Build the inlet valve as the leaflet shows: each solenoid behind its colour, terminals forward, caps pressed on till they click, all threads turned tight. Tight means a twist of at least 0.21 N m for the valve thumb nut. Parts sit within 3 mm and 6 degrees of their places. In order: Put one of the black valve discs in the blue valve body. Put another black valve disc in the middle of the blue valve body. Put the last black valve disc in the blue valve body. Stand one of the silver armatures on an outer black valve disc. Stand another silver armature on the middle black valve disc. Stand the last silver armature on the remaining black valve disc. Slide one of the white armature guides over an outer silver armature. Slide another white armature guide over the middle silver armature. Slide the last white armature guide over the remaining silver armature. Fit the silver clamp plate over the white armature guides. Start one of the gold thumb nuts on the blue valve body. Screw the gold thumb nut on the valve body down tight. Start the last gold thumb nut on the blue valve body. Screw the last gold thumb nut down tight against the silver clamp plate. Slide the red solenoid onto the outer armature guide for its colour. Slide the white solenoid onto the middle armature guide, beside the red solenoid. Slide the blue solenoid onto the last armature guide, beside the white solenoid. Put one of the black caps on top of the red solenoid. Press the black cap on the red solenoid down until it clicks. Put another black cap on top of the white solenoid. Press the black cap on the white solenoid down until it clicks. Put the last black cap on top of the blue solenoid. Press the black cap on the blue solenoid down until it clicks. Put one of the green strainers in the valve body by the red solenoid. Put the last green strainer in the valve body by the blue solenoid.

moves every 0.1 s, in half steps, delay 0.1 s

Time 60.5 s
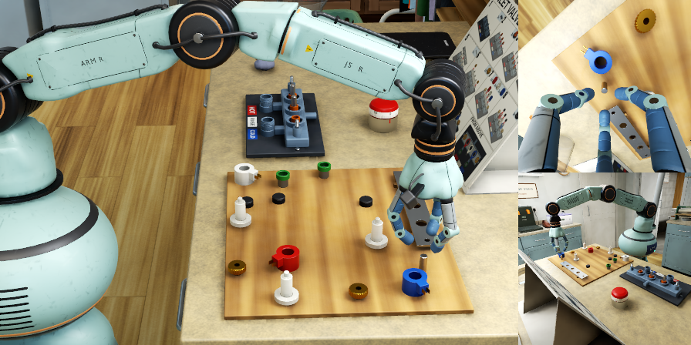C530 R566693527499600500452500588035t500474646i523513646m478513646e484613547

hold
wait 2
R500514500t500504500i496498500m504498500
R500530500
R500538500m504498500
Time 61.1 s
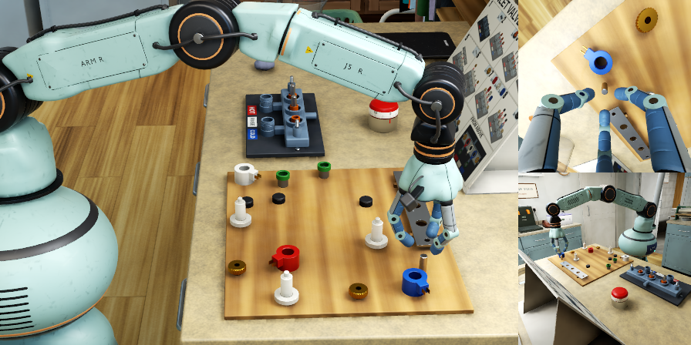C530 R567695527500600500452500588032t500476646i521512646m479512646e484613547

R500538500t500504500i496498500m504498500
R500530500t500504500i496498500m504498500
R500518500i496498500m504498500
R500510500t500504500i496498500m504497500
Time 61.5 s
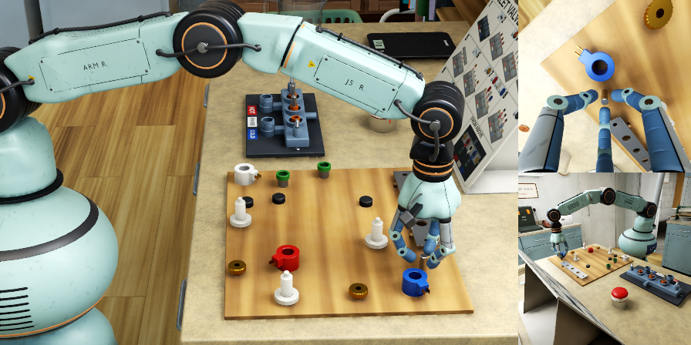C530 R567702527499600500452500588022t500481646i517509646m483510646e485616547

Rt500504500i496498500m504497500
R500500500501500499500i496498500m504497500
Rt500504500i496498500m504498500
R500500500t500504500i496498500m504498500
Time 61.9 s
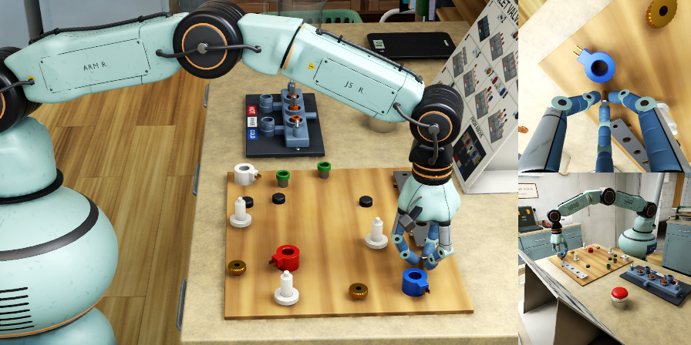C530 R567703527500600500452500588013t500485646i513507646m488507647e485616547

Rt500504500i496498500m504498500
R500498500t500499500i499499499m501499499
R500484500t500503498i494496496m506496496
R500466503t500508496i489494493m511494493
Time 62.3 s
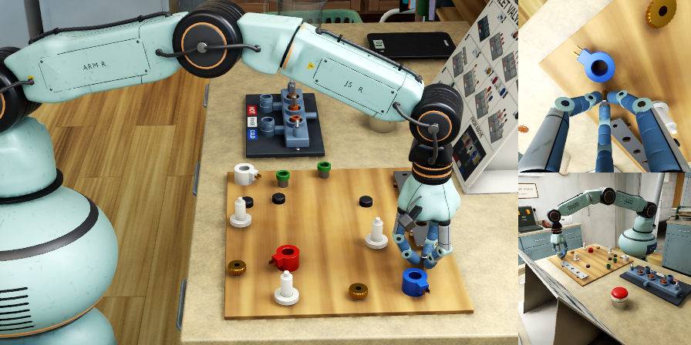C530 R566702527500600500452500588010t500486647i511506647m489506647e485616547

R493446516500502500500t500511494i487493492m513493492
R485438535500504500500
R475446568500510500500
R465462595499518501500t500509496
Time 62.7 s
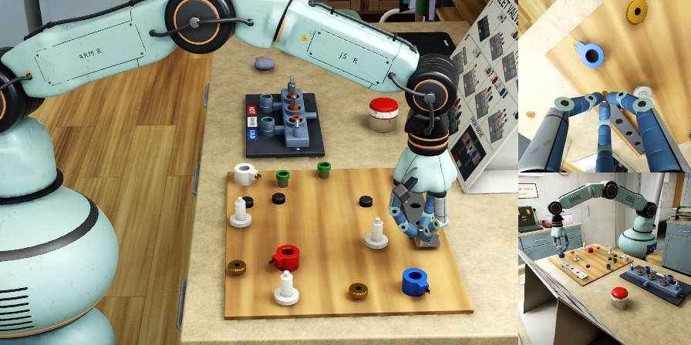C530 R564691532501600500454500589007t500488645i510506646m491506646e483608550

R458476608499526501500
R455484613501530501500
R456486615501532501500
R456488615501532501500
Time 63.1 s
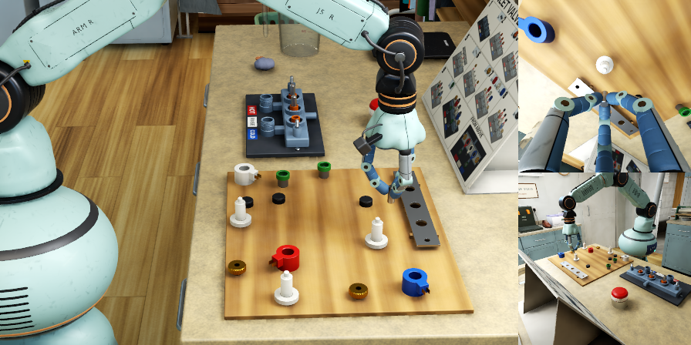C530 R555686556500600500473500596007t500488646i510506646m491505646e475592563

R456488615501532501500
R455488616501534501500
R455488613501534501500
R455486616501534501500
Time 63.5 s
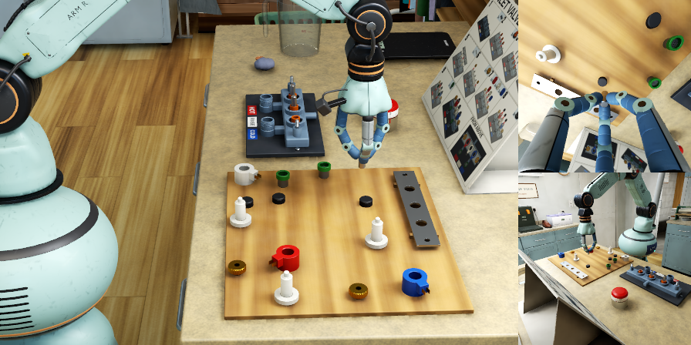C530 R545683582500600499498501600007t500488646i510506646m491505646e467583577

R456486615501532501500
R456488615501532501500
R456488615501534501500
R456488615501534501500
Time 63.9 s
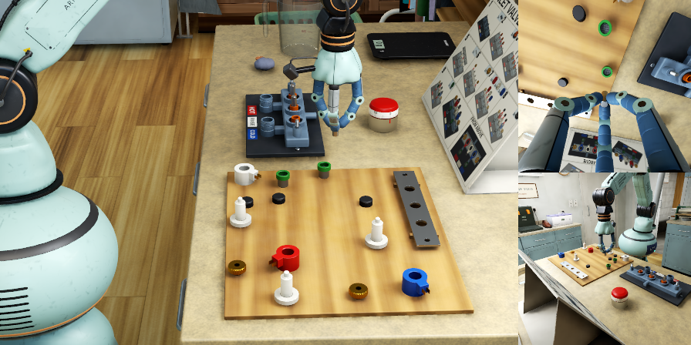C530 R535680607500600499523501597007t500488646i510506646m491505646e460578588

R455488613503530500500
R455488616503528500500
R458494610501522501500
R461506602501516501500
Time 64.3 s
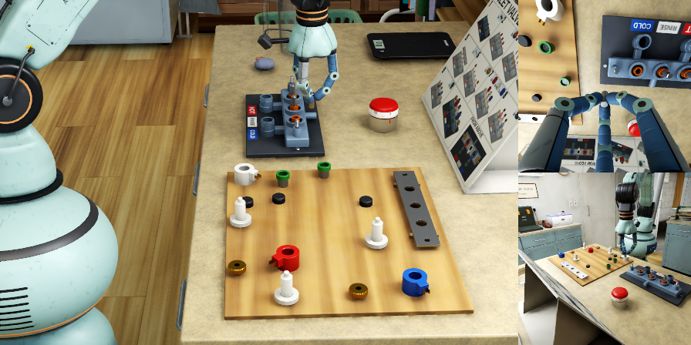C530 R525678632501600500544500590007t500488646i510506646m491505646e453577599

R470528578
R480546554
R492548525
R499540507t500509495i489492493
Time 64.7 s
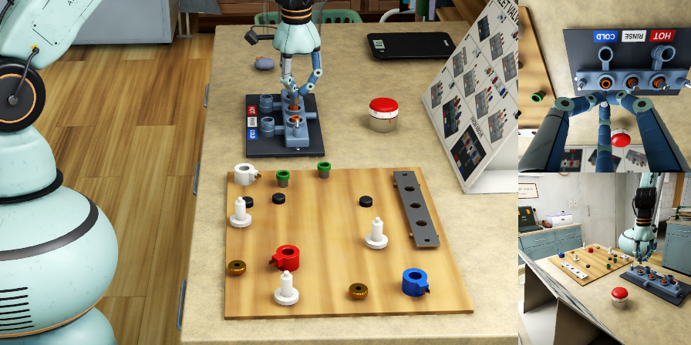C530 R519685647500600499549500587007t500488646i510506646m491506646e452581608

R500522500
R500506500500502500500
R500500500
hold
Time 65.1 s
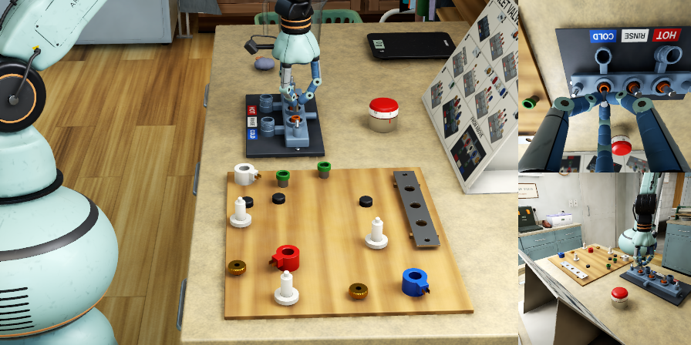C530 R519689648500600500550500587007t500488646i510506646m491505646e453584609

hold
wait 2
R501510499
R500518497
R500522497
